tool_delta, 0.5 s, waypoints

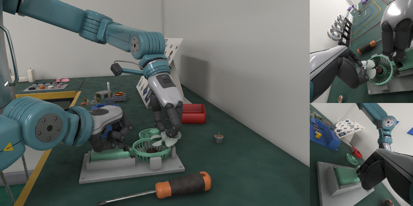R -81 229 502, 28 86 43, 48 -51 71, 0, tips 21 44 80, 17 48 125, 6 44 74. L 21 217 523, 0 100 0, -51 0 86, 4, tips 18 -33 106, 18 -59 108, 6 -44 63. Base. Camera 278, -1 26 97, 100 3 0

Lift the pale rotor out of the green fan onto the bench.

R498486517505498501500t500499500i503487494m500500500 L428474523500500480496t500497498i501505497m500500500 B500500500
